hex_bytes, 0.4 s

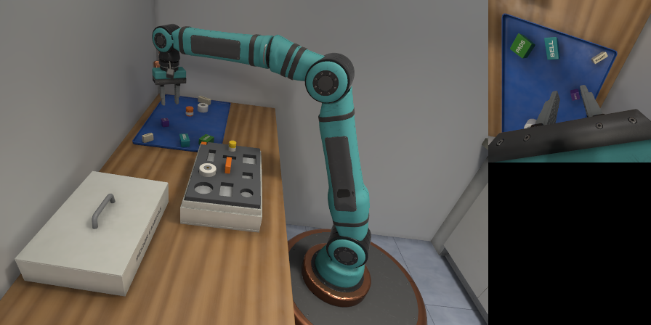R -223 477 1078, 0 100 0, -89 0 -45, 40. Base. Camera 1442, 7 55 83, 99 -12 0

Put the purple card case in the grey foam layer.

589801A7B7FF8057DBA1C800800800
